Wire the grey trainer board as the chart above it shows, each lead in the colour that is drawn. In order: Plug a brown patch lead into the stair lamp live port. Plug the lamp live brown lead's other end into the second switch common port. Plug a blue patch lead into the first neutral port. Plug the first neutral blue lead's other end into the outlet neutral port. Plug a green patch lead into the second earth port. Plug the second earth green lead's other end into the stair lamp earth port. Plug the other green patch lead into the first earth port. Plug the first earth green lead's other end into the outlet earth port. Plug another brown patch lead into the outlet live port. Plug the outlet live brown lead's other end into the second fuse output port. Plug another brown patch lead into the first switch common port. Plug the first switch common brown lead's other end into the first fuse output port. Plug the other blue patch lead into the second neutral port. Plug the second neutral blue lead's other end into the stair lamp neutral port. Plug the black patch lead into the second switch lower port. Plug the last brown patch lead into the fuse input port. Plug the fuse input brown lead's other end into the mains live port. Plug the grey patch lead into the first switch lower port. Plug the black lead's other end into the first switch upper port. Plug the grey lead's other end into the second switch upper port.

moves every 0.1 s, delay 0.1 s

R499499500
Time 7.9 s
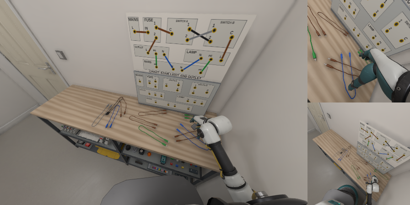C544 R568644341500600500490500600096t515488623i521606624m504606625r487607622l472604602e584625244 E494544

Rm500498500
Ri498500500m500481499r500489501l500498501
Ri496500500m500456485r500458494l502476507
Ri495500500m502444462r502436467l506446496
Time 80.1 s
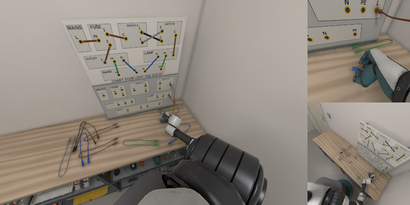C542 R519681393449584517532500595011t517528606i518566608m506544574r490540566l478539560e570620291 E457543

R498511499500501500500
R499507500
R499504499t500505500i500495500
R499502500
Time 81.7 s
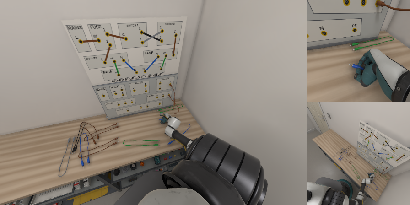C542 R519684393450585518534500594000t518536606i519556608m506544571r490540563l479539557e567621291 E457543

R499492499t501508496i502492495m500500497r500500497l501501498
Rm500500497l500501498
Rm500500497r500501497l500500498
Rm500500497l500500498
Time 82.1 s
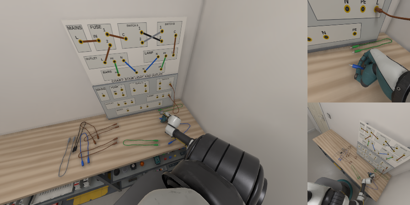C542 R518681393450584518534500594000t517535606i519556608m506544567r490540559l479540554e570620291 E457543

hold
R496494500500502500500m500501498r499501498l500501499
R492489500499506501500
R482489501497512504500
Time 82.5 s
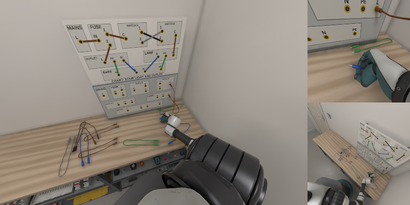C542 R518681393450584518534500594000t517535606i520556608m506544564r490541557l479540552e569620291 E457543

R473495503495518506500r500502499l500501499
R463498505493523507500
R459499506492525506500
R457496507493526505500t502509495
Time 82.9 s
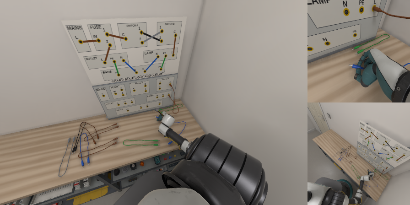C542 R510678394449582524553508585000t517535606i520556608m506545563r490543556l478542551e559625291 E457543

R457494508493527503500
R457490507493527503500
R457487506493527502500t502510495i501491495
R460486504493526502500t502509496i501492496
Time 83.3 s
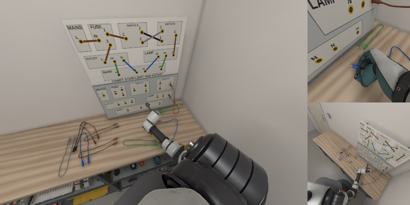C542 R494677398454582533577519560000t517535606i520556608m506545563r490543556l478542551e534629295 E457543

R461486503494525502500t502509495
R466488506495521501500i500492495
R473490512496515500500
R482493517498509500500
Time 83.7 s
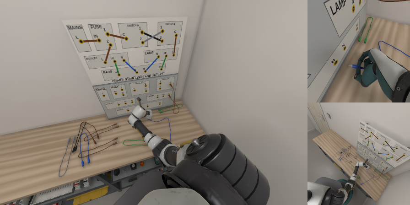C542 R480673400463584540592525531000t518535606i521556608m506545563r490543556l478542551e512624301 E457543

R490496516499504500500
R496498510
R499497504
hold
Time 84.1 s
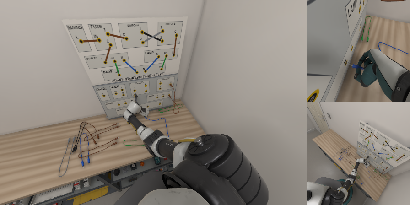C542 R475671406467585541594525523000t518535606i519556608m506545563r490543556l478542551e504617308 E457543

hold
hold
hold
R500498498
hold
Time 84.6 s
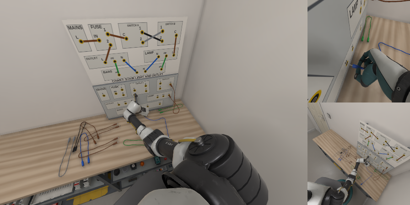C542 R475671406467585541594526523000t518535606i519556608m506545563r490543556l478542551e504616309 E457543

hold
R500498498
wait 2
R500498498500501500500
R500498499501505501500
R499498500501507501500
R499498502501506500500
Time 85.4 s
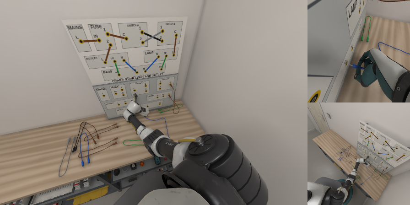C542 R475671406467585542594526521000t518535606i519556608m506545563r490543556l478542551e503616309 E457543

R498497503
R499498503
R499497503
R500495504
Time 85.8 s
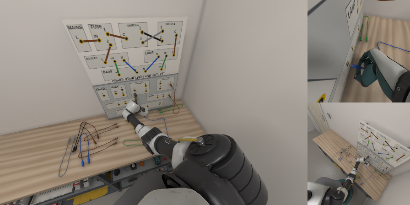C542 R475671407470585544595526516000t518535606i519556608m506545563r490543556l478542551e501614310 E457543

R500494503
R500495503
R499496502t503510495i501491495
R499496502t503512494i501489494
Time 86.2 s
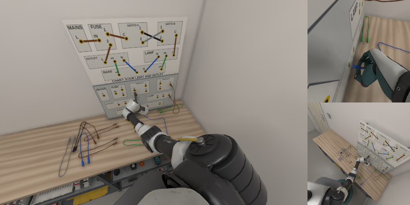C542 R475670409470585544595526516000t517535606i519556608m506545563r490543556l478542551e500613312 E457543

Rt504514493i502488493
Rt504516491i503486491
Rt504517490i503485490
Rt505519488i504483488
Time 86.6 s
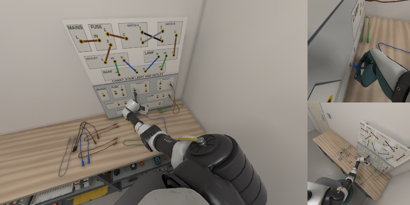C542 R475670409470585544595526516000t517535606i519556608m506545563r490543556l478542551e500612312 E457543

R500497500t505523485i505480485
R498497502t505524484i505479484
R497497503t505525483i505478483
R497497504
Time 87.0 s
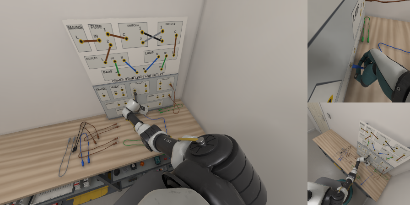C542 R474670410470585544595526516000t517536606i519556608m506545563r490543556l478542551e500612313 E457543

R497497504t505524483
R497497505
R497497505
R497497506
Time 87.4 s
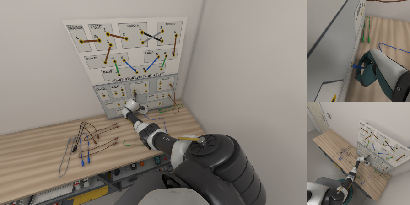C542 R474670411470585544595526516000t517537606i519556608m506545563r490543556l478542551e498610315 E457543

R497497507
R497497507
R497497507
R497497506
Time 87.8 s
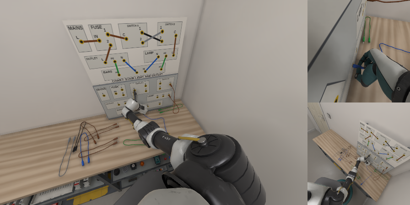C542 R473670412470585544595526516000t517537606i519556608m506545563r490543556l478542551e497608316 E457543

hold
hold
R499498502t503512493i502487492
R500498499500500500500t501500500i500499500
R500498498t499498500i499502500
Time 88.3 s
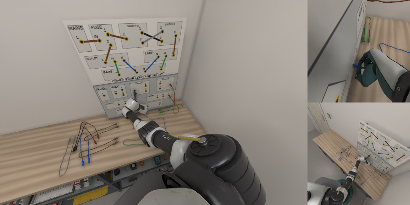C542 R473670412470585544595526516000t517537606i519557608m506545563r490543556l478542551e497608317 E457543

R500497498t499496501i497504499
R501495496499499500500t500491501i498509499m500499503r500499502l500499501
R504490492499498501500t501490501i498509499m500500506r500496503l501497503
R510485486498495501500t501496500i499505500m500500506r500498506l500499504
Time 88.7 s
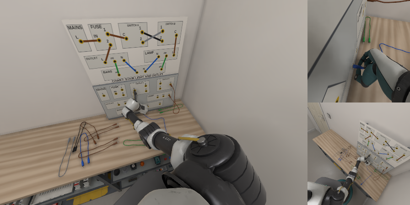C542 R474670411470585543595526516006t516532606i518561608m506545563r490543556l478542551e499610314 E457543

R516484481497490502500m500500506r500499504l500499503
R522490482494482502500i500499500m500499505r500500503l500501504
R526497485493475502500m500499504r500501504l501499505
R526501489493470501500m500500503
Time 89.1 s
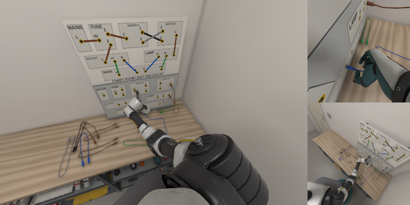C542 R479665405463586536592529526012t517528606i517566608m506544571r490540561l478540555e509618309 E457543

R523502490494469501500
R519501491496469501500r500500502
R517501490497469500500
R517501488498469500500r500499501
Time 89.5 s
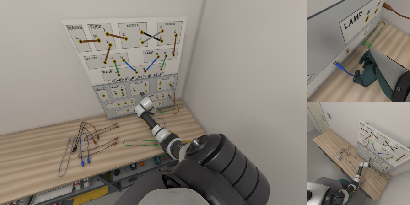C542 R487667401452587512575533557012t517528606i517566608m506544574r490541565l479539559e526623307 E457543

R517502486497469500500
R518503484497469501500
R519503483497469501500
R521504482497469502500
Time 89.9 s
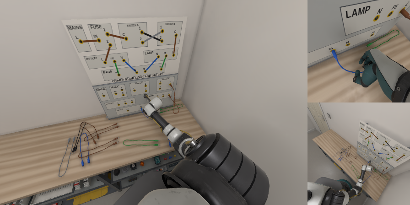C542 R493668395452587489546536581012t517528606i517566608m506544574r490540566l479539559e542622307 E457543

R522504480497468502500
R523505478496469503500
R524505477496469503500
R525505475497469504500
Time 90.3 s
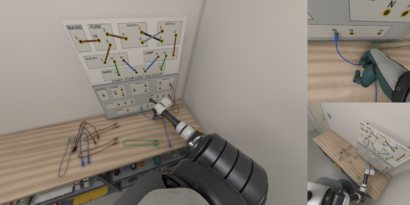C542 R502670387459585467510540591012t517528606i517566608m506544574r490540566l479539559e558617308 E457543

R525504474498469505500
R525504472498469505500
R525503472499469506500
R525503471499469506500
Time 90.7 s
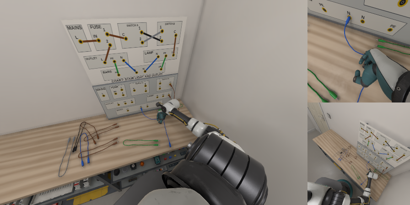C542 R512672377471582450471542586012t517528606i517566608m506544574r490540566l479539559e571609309 E457543

R524502471500469507500
R520502469500470508500
R517501468501470509500
R514501467502470509500
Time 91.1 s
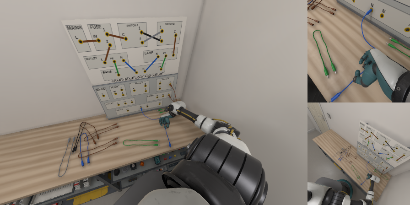C542 R521674366486580441437538567012t517528606i517566608m506544574r490540566l479539559e579601310 E457543

R512500466502470510500
R510500465502470510500
R509500466501471511500
R508500466502471512500
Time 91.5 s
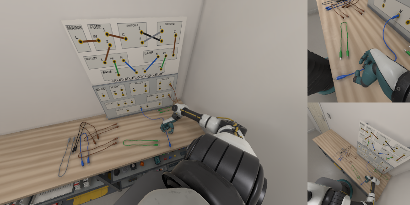C542 R527675354499581441412527538012t517528606i517566608m506544574r490540566l479539559e583597310 E457543

R507500468502473513500
R506501471502475513500
R505503476501479513500
R503509483501484511500
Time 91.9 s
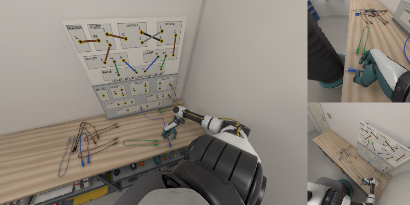C542 R530676342507583444401511505012t517528606i517566608m506544574r490540566l479539559e585597308 E457543

R502514490501489508500
R500512496
R499505498501498501500
R499500500
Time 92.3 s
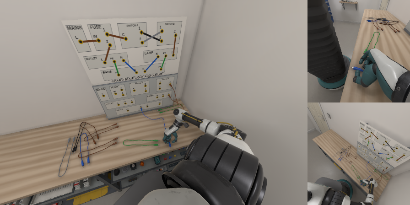C542 R531680337506584446401500489012t517528606i517566608m506544574r490540566l479539559e582602306 E457543

hold
hold
R498504501
R497510502499501499500
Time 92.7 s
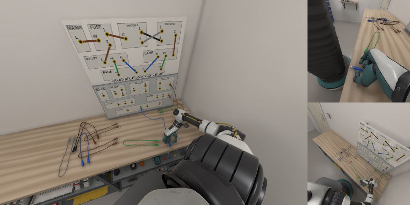C542 R531681337506585447401500488012t517528606i517566608m506544574r490540566l479539559e582602306 E457543

R497513501
R498510501
R499507500
R499504500t501505500i501495500
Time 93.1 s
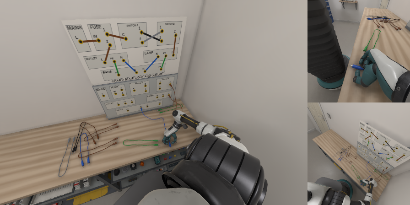C542 R531685338506584446401500489012t517528606i517566608m506544574r490540566l479539559e578607305 E457543

R499503499
R500502499
R500502499i500495500
R500502499500500500500
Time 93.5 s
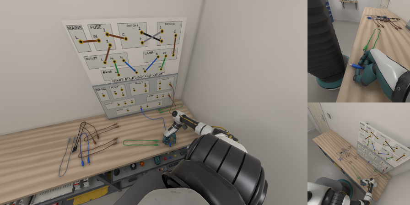C542 R531686339506584446401500489006t518532606i518561607m506544574r490540566l479539559e577608305 E457543

Rt499502500i500496500
Rt499503500i501496501
Ri501496501
R500501499t499502499i500498499
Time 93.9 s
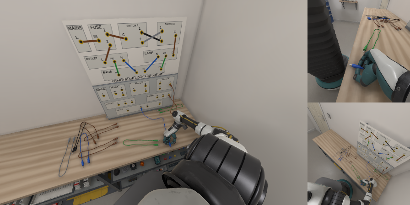C542 R531686339506584447401500489002t519534606i519558607m507544574r490540566l479539559e577608306 E457543

R500498498t500510495i501491495m500500498r500500498l500500498
R500494498t501517490i503485490m500500497r500500497
R499487499t502519489i504483489m500500497l501500497
R499481500t501515492i503486492m500500497r500500497
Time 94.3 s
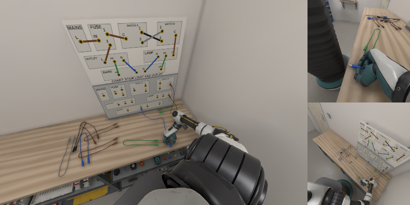C542 R531686338506584447401500489000t518535606i519556607m507544573r490540564l479539558e578607305 E457543

R498484499t501510495i502490495m500500497r500500497l501501497
Rt500508496i501492496m500500497
Rm500500497r500500497l500500498
Ri502492495m500500497l500500498
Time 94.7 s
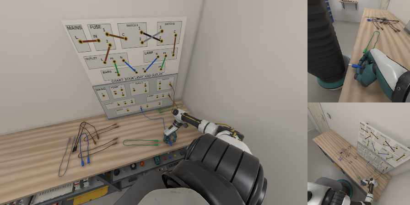C542 R531681338506584446401500489000t518535606i519556608m507544569r490540561l479540555e581603306 E457543

Rt501508496m500500497r500501497l500500498
hold
Rm500500497l500501498
R499499501
